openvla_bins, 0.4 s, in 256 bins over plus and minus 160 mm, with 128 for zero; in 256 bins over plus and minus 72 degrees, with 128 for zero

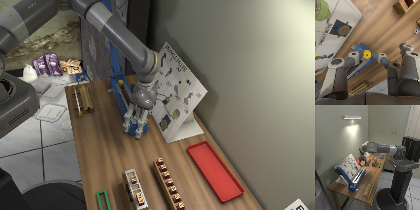R -55 56 1047, -6 74 67, -50 56 -66, 19, tips 0 -23 175, 30 97 176, 0 19 177, -30 94 176. Base. Camera 868, 6 -74 -67

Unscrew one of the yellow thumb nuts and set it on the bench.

139 180 155 127 137 136 6 128 128 128 128 128 128 128 128 128 128 128 128 128 128 128
